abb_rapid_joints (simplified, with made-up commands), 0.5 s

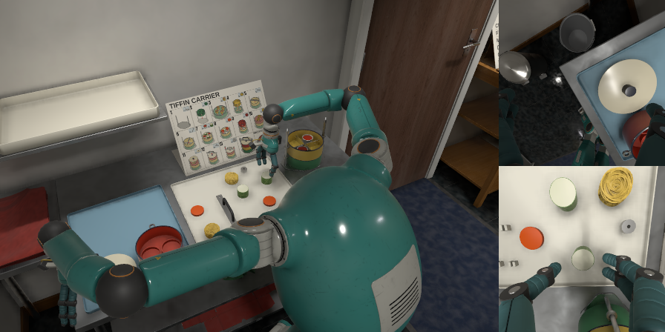R joints 98 69 -70 116 -87 82 -96, 455 -161 878, 1 9 -100, 97 -25 -2, 60, tips 0 -39 146, 12 38 147, -12 38 147. L joints 88 119 -82 96 -70 74 -48, 371 588 909, 1 -1 -100, 71 -70 1, 126, tips 0 96 131, 12 -95 133, -12 -95 133. Torso joints 411. Base. Camera -367 611 1844, 59 -49 -65, -65 -76 -1
T_ROB_R: MoveAbsJ [98.0,69.1,-70.0,115.9,-86.8,81.6,-96.2], v10, fine, tool0;
T_ROB_R: g_MoveTo 60.4;
T_ROB_R: Set_thumb [0.0,-39.4,145.8];
T_ROB_R: Set_index [11.5,38.1,146.5];
T_ROB_R: Set_middle [-11.5,38.2,146.9];
T_ROB_L: MoveAbsJ [87.8,118.8,-82.0,95.9,-69.8,73.7,-48.4], v10, fine, tool0;
T_ROB_L: g_MoveTo 126.1;
T_ROB_L: Set_thumb [0.0,96.0,131.0];
T_ROB_L: Set_index [11.5,-95.4,132.9];
T_ROB_L: Set_middle [-11.5,-95.3,133.3];
Set_torso [410.8];
Set_base [0.0,0.0,0.0];

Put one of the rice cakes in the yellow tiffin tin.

T_ROB_R: MoveAbsJ [96.2,68.8,-70.8,116.4,-89.3,80.1,-95.9], v30, fine, tool0;
T_ROB_R: g_MoveTo 53.5;
T_ROB_R: Set_thumb [0.0,-35.3,145.8];
T_ROB_R: Set_index [11.5,35.1,146.5];
T_ROB_R: Set_middle [-11.5,35.2,147.0];
T_ROB_L: Set_thumb [0.0,95.2,131.9];
T_ROB_L: Set_index [11.5,-95.2,133.2];
T_ROB_L: Set_middle [-11.5,-94.9,133.3];
Set_base [0.0,-0.2,0.0];
